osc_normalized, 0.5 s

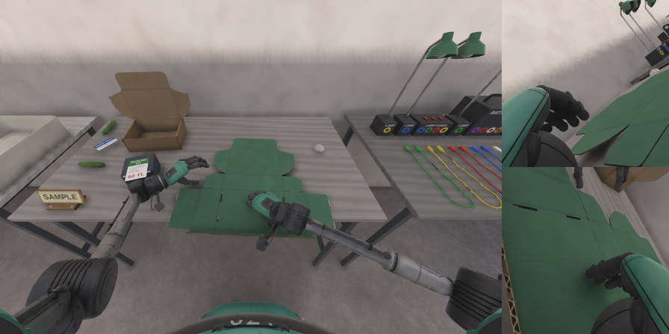R 425 -35 799, 23 -2 -97, 72 67 16, 96, tips 14 -12 123, 21 106 124, 4 106 125, -13 107 122, -28 104 102. L 588 205 833, 48 -60 -65, -40 51 -76, 73, tips 15 -3 125, 21 -90 126, 4 -91 125, -12 -92 122, -28 -93 108. Base. Head 0 43. Camera 106 0 1376, 69 0 -72, 0 -100 0

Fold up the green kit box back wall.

[-0.001, -0.003, -0.001, -0.005, -0.025, 0.014, -1.00, 0.007, -0.002, -0.005, 0.000, 0.000, 0.000, 0.000, 0.000, 0.000, 0.000, 0.000, 0.000, 0.000, 0.000, 0.000, -0.014, -0.258, -0.024, 0.000, 0.000, 0.000, -0.52, 0.000, 0.000, 0.000, 0.000, 0.000, 0.000, 0.000, 0.000, 0.000, 0.000, 0.000, 0.000, 0.000, 0.000, 0.000, 0.000, 0.000, 0.000, 0.000, 0.000]
